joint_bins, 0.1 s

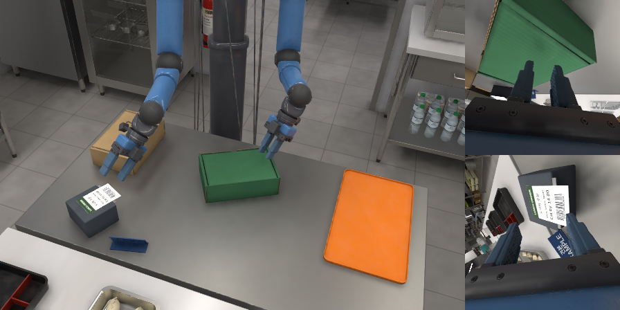R joints 7 13 86 -33 -65 -43, 621 -392 145, 47 -55 -69, -45 52 -73, 68. L joints -2 2 103 26 -86 -51, 508 102 126, 28 -45 -85, 83 56 -3, 28. Torso joints 816. Base. Camera 1646 -105 1111, -75 6 -66, 5 100 3

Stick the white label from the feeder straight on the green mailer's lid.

128 128 128 128 128 128 185 128 128 128 129 127 127 76 128 128 128 128
